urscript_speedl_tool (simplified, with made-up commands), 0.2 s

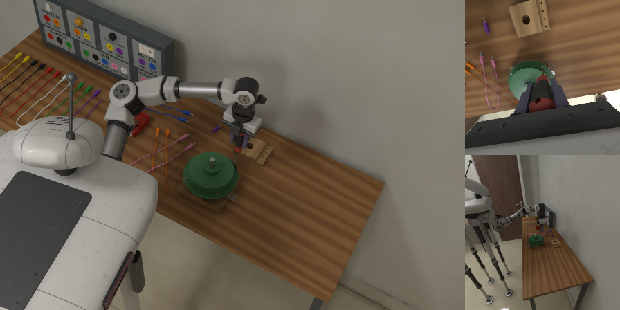R 130 1353 1134, 0 100 0, 87 0 -49, 32. Base. Camera 1569, 6 78 62, 100 -8 0

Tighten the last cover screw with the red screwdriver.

speedl(in_tool([-0.001, -0.004, 0.000, -0.03, 0.00, -1.96]), a=5)
rq_move(252)
set_base([0.000, 0.000, 0.00])
